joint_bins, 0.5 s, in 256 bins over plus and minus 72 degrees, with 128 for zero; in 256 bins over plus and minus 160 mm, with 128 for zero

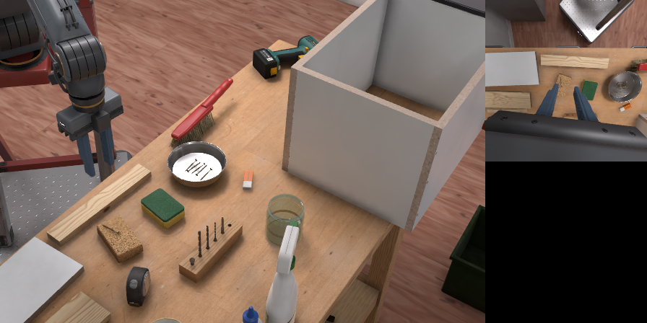R joints -21 26 82 0 72 -16, 662 226 205, 0 0 -100, -60 80 0, 39. Torso joints 532. Camera 1728 331 1186, -72 14 -68, 17 98 2

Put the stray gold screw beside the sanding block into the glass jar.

129 144 127 129 114 110 68 128
